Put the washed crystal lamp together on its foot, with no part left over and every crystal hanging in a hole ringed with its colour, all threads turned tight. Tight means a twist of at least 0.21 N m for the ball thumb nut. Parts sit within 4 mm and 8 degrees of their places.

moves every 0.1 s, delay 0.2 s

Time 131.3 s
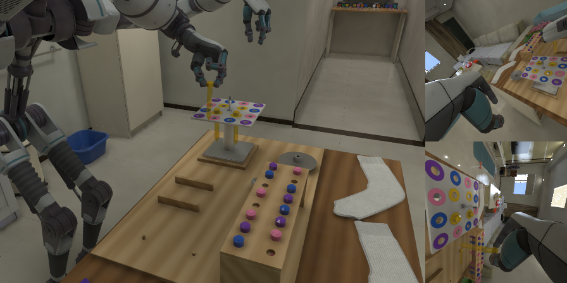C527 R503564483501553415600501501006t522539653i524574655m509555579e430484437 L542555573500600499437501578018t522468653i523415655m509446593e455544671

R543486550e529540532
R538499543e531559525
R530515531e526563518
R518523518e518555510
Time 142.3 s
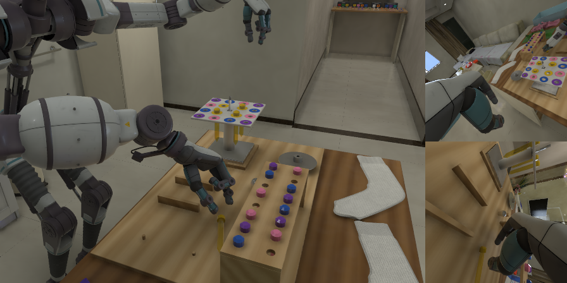C527 R505623416536574444575512565020t522530653i523586654m509554593e372559374 L542555573500600499437501578018t522468653i523415655m509446593e455544671

R507499510502531496500
R507500510502531496500e535518522
R506500510501529496500e535515523
R506500509500526497500e533512523
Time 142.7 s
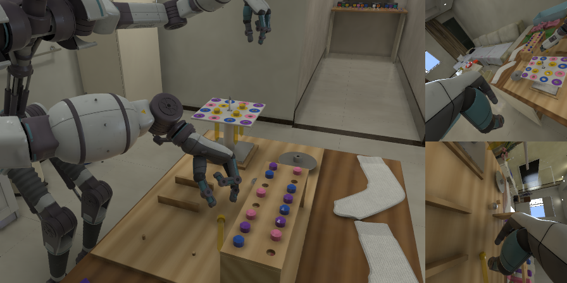C527 R507622419514576437596505528020t522530653i523587654m509554593e383568381 L542555573500600499437501578018t522468653i523415655m509446593e455544671

R504500507500519498500
R503500505499512499500
R501501502499506499500
hold
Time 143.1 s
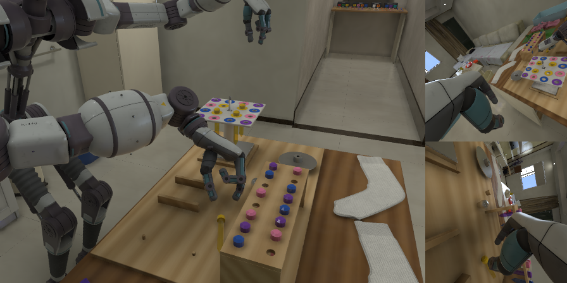C527 R508622422498577436600501498020t522530653i523587654m509554593e392571387 L543555573500600499437501578018t522468653i523415655m509446593e455544671

hold
hold
R495501501500498501500
R492501501
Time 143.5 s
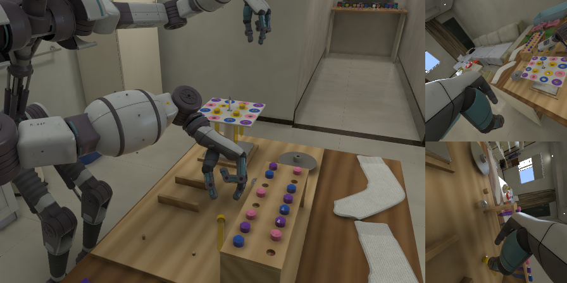C527 R508622422496577436600500493020t522530653i523587654m509554593e394572389 L542555573500600499437501578018t522468653i523415655m509446593e455544671

R492501500500498501500
hold
hold
hold
